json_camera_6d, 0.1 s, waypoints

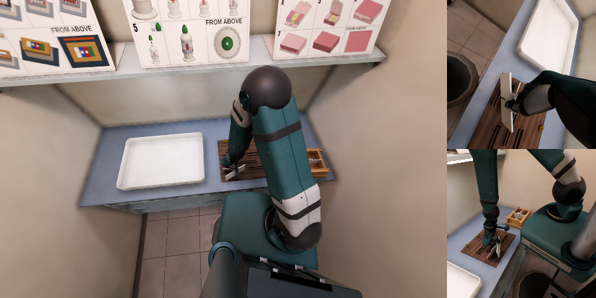R 62 101 858, 51 38 77, -83 -1 55, 0, tips 32 34 125, 20 43 118, 5 36 71. Base. Camera 964, 0 -48 -88
{"arm": {"position": [0.062, 0.101, 0.858], "rotation": [-0.219, 0.923, -0.315, -0.832, -0.008, 0.554], "gripper": 0.000, "thumb": [0.032, 0.034, 0.125], "index": [0.020, 0.043, 0.118], "middle": [0.005, 0.036, 0.071]}, "base": [0.000, 0.000, 0.000]}

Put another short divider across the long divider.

{"arm": {"position": [0.062, 0.099, 0.855], "rotation": [-0.234, 0.919, -0.317, -0.827, -0.016, 0.562], "gripper": 0.000, "thumb": [0.029, 0.036, 0.125], "index": [0.020, 0.042, 0.117], "middle": [0.005, 0.036, 0.071]}, "base": [0.000, 0.000, 0.000]}
